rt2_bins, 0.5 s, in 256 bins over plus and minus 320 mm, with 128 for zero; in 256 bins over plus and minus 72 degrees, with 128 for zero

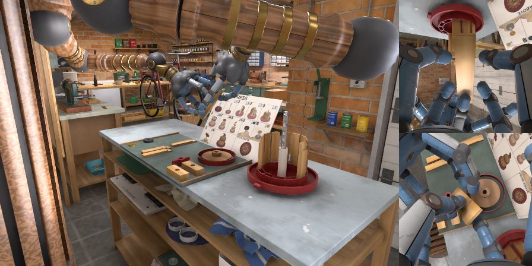R 596 24 309, 6 64 -77, 38 -73 -58, 8, tips 0 -13 178, 118 0 176, 0 15 178, -118 0 176. L 581 62 268, 38 -72 -58, 45 69 -57, 65, tips 0 43 179, 43 -1 178, 0 -42 179, -43 0 178. Base. Camera -117 -721 439, 61 74 -27, 77 -64 -2

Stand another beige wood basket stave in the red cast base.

0 128 100 117 119 113 138 255 128 128 128 128 128 128 128 128 128 128 128 128 129 153 131 141 117 115 185 128 126 128 126 128 128 128 130 128 131 128 128 128 128 128
